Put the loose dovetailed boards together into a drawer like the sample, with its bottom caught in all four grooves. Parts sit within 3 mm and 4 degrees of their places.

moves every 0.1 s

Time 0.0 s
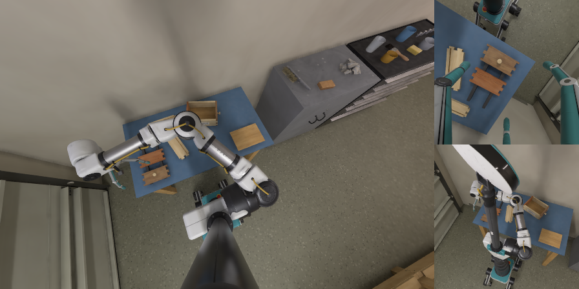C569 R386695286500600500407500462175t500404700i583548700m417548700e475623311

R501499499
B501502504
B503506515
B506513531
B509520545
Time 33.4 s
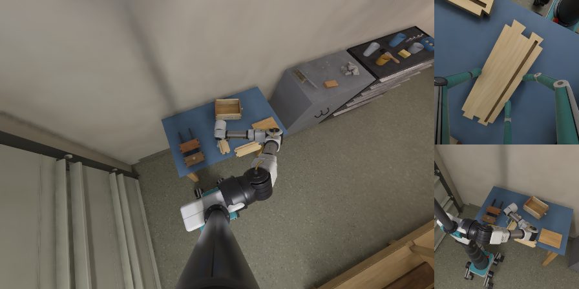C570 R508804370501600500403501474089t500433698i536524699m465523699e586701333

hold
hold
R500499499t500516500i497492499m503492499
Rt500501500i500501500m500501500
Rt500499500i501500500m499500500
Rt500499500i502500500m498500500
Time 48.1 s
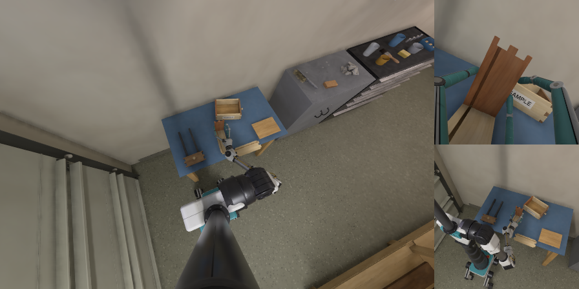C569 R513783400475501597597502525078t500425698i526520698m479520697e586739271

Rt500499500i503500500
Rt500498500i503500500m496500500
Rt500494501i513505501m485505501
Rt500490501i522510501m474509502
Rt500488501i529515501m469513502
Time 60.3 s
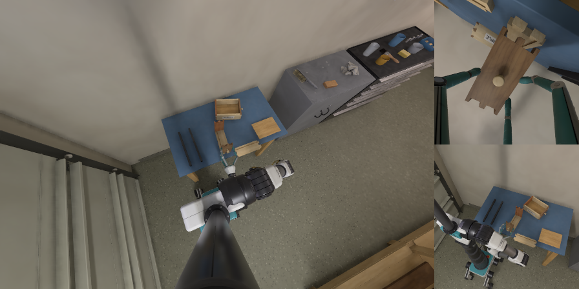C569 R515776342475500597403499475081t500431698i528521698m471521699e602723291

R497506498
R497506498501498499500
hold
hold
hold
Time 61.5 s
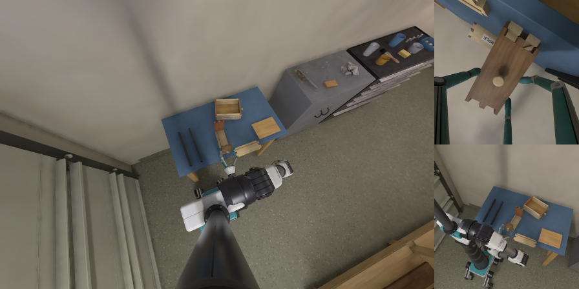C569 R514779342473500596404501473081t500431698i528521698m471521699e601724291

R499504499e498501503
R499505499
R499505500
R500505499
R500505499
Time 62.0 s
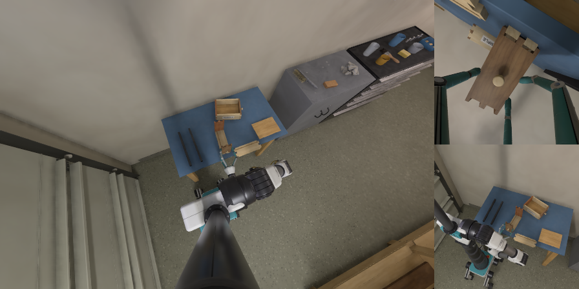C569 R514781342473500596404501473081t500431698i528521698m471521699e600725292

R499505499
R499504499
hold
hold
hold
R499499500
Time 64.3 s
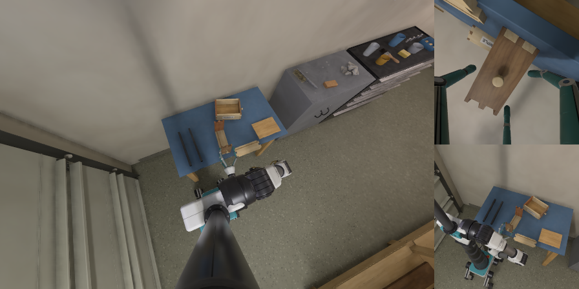C569 R514782342473500596404501473129t500416699i555533700m445533700e600726291

Rt500489501i517509500m483509500
Rt500496500
R500499498t500501500
R501500495t500504500i501500500
R502500490t500504500m499500499
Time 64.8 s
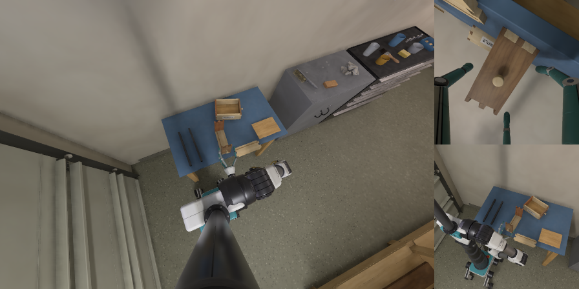C569 R514782341473500596404501473150t500412699i567540700m433539700e600726291

R504500483t500504500
R507499478501500499500t500504500
R512498476501499496500t500504500
R518496478502497492500t500503500i498498500m504498500
R525493486504495487500t500507500i493495500m509495500
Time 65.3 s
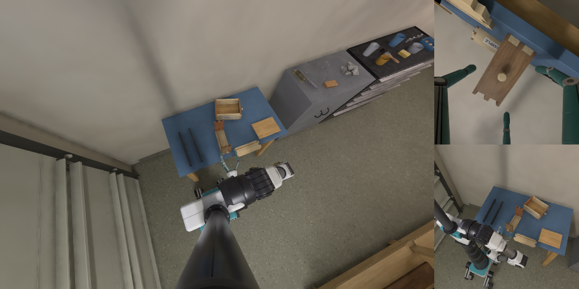C569 R519782333471501596404506471143t500418699i566538700m434538699e602725288

R530491495505493483500t500512500i490494500m511493500
R534490503506492480500t500512500i490494500m511493500
R537489509507492477500t500512500i490494500m511494500
R539489513508491476500t500512500i490494500m511494500
R541489515508491475500t500512500i490494500m511494500
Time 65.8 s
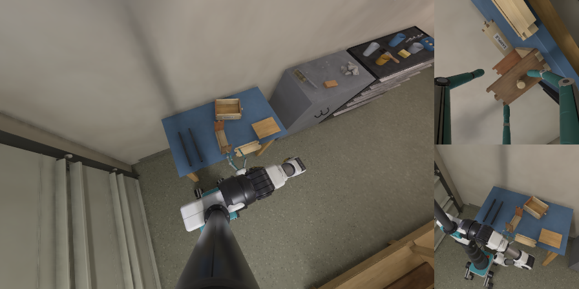C569 R533778335461503592415536463102t500440699i549528699m453527699e613712292

R542489515508491475500t500512500i489494500m511494500
R543490516508491475500t500512500i489494500m511494500
R543491516508491475500t500512500i489494500m510494500
R544492517509492475500t500512500i490494500m510494500
R545493517509493476500t500512500i490494500m510494500
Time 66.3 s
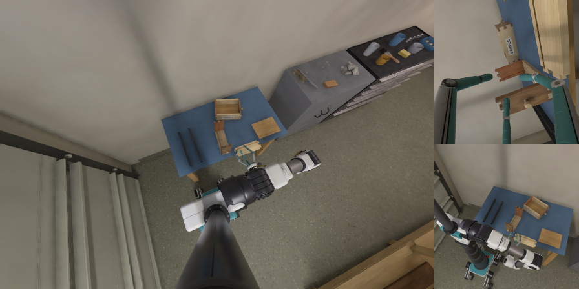C569 R549775342452508587438567459062t500460699i532518700m470517699e622693297

R545494517508493476500t500512500i489494500m510494500
R545495517508494477500t500512500i489494500m510494500
R545497517508494478500t500512500i495497500m504498500
R545499517508495479500t500505500i496497500m503498500
R545500517507495480500i499500500m500500501
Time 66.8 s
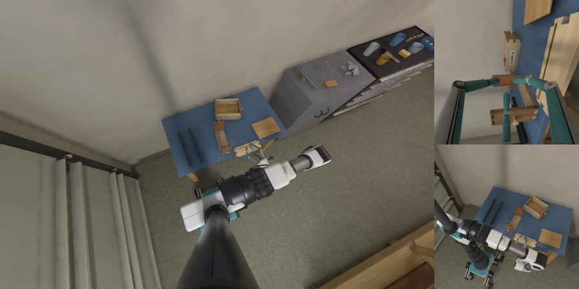C569 R567775348448514584465587464034t500476700i520511700m480511699e627680298

R544502517507496481500t500505498i491495497m508495498
R544503518507497482500t500503500i498499500m501499500
R543506517506498483500t500505499i494497499m506497498
R544507517506498485500t500509498i489494497m511494497
R543509517505499486500t500499501i503501501m497502501
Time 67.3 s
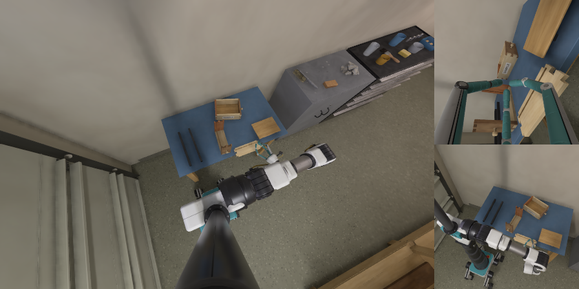C569 R585778356448519583489595471011t500485697i509506697m491505697e628674299

R542510517505500487500i507504502
R541512516504501488500
R540513516504502489500e495514503
R540515516503502490500e494517503
R539516516503503491500
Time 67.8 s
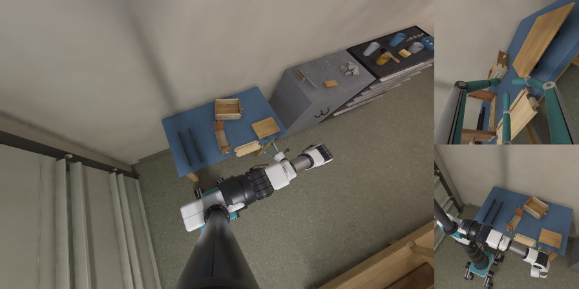C569 R602784363451522585503597477030t500479700i518511699m481511699e627677299

R539518516502504493500
R538519515501505494500
R537521515500505495500
R535522516500506496500
R530522518500506497500
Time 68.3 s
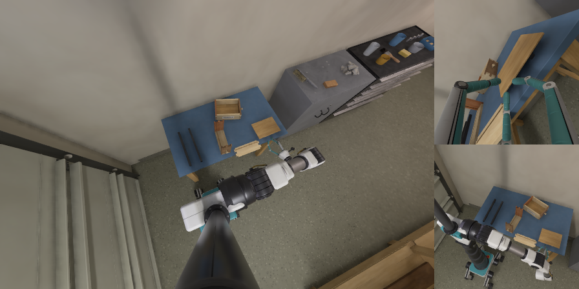C570 R618793369458524588509597478030t500479700i518511699m481511699e624687298

R523522520500505498500
R515519522499504498500
R508516521499504499500
R502511518499503499500
R498507513
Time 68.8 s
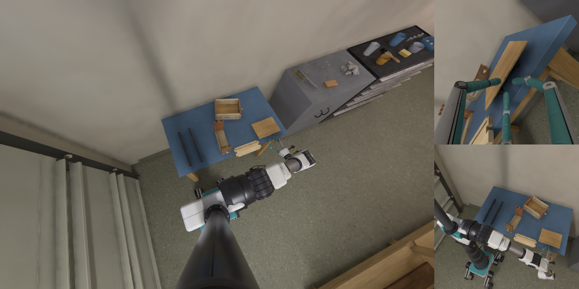C570 R624800378462525589509597477030t500479700i518511699m481511699e618698298

R497503508
hold
hold
hold
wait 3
R498497498
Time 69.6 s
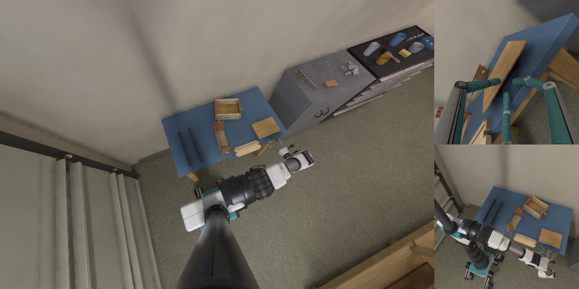C570 R623801379463526589510597476030t500479700i518511699m481511699e618699299

hold
hold
R499498499
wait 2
R498498500
R497498503
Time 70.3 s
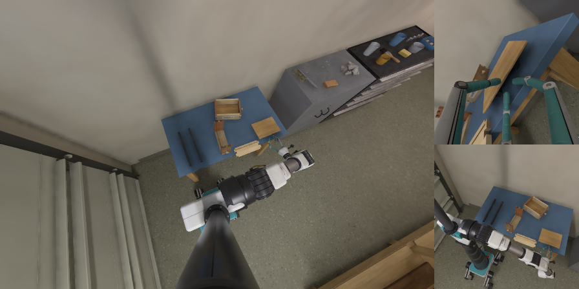C570 R623801380463526589510597476030t500479700i518511699m481511699e618699299

R495498508
R491498516
R488498522
R488498522
R490498518
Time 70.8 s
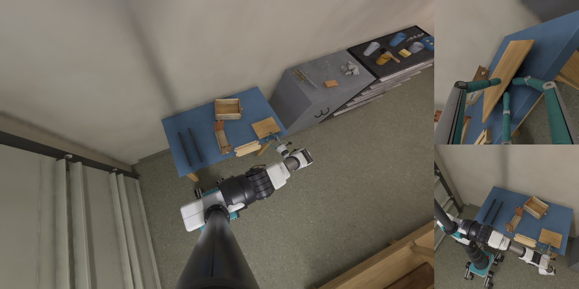C570 R620801386463525589510597476030t500479700i518511699m481511699e616699301

R493498511
hold
hold
hold
hold
Rt500504500i498499500m502499500
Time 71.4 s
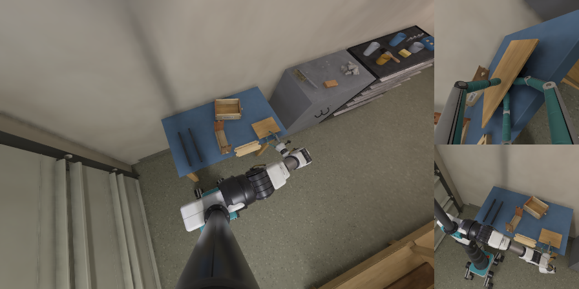C570 R619801389463526589510597476030t500479700i518511699m481511699e616700302

Rt500506500i496498500m504498500
Rt500506500i496498500m504498500
Rt500506500i496498500m504498500
Rt500506500i496497500m504497500
Rt500501500i496497500m504497500
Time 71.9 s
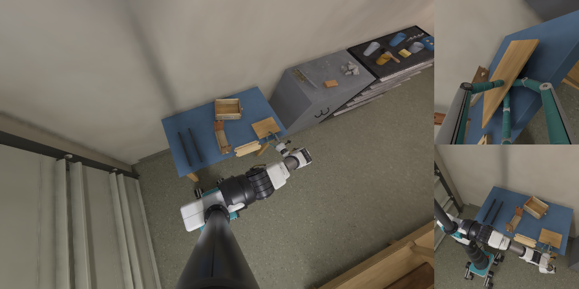C570 R619801389463525589510597476014t500488700i512507699m488507699e616700302

Ri496498500m504497500
Ri496498500m504498500
Ri496498500m504498500
Ri496498500m504498500
Ri496497500m504497500
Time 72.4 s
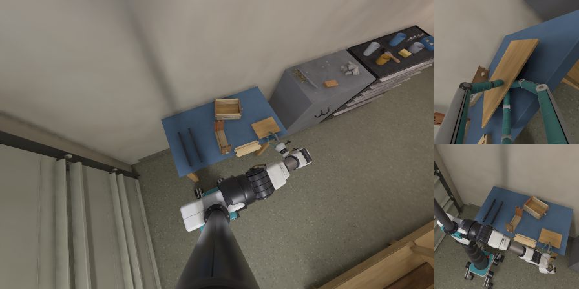C570 R619801389463526589510597476007t500486700i506504700m493504700e616700302

Ri496497500m505497500
Rt500507498i493496497m507496497
Rt500518493i481488489m520488489
Rt500528488i469482481m531482481
Rt500529487i467480479m533480479
Ri467480480
R499495498
R499490498
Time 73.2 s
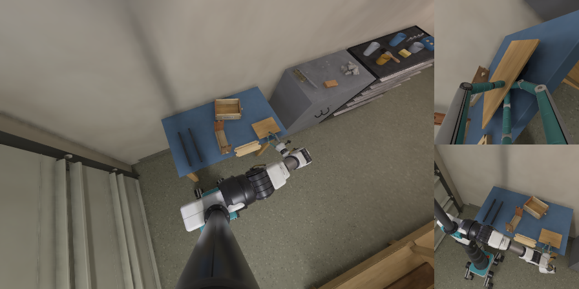C570 R619801389463525589510597476000t500490698i503503699m496503699e616699302

R499481498500499499500
R497472499499497498500
R493459499498493494500
R488448498496489489500
R479437497494484484500
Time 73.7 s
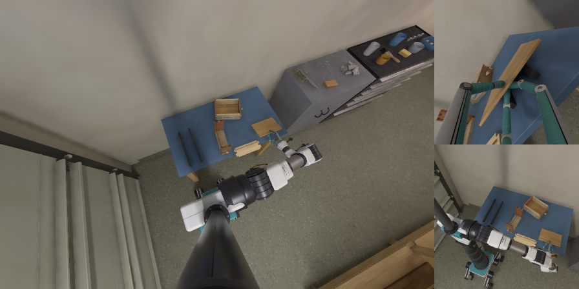C570 R617790389460530587516595475000t500490698i503503698m496503699e622684303

R470429495492481480500
R459424494489481479500
R450422492487485480500
R441423491486492485500
R435426491485501490500
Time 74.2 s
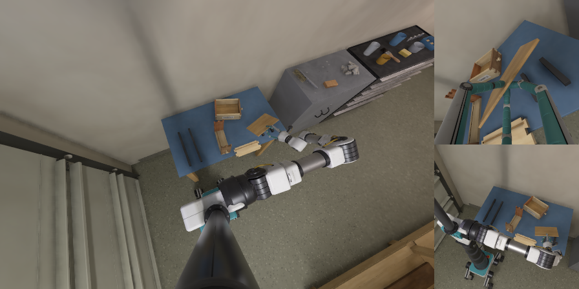C570 R601764386454553571545583467000t500490698i503503698m496503699e631643294

R429432490484511498500
R426438489482519504500
R426447487481526510500e502481473
R429454486480530514500e507506475
R432461485480533518500e510523483
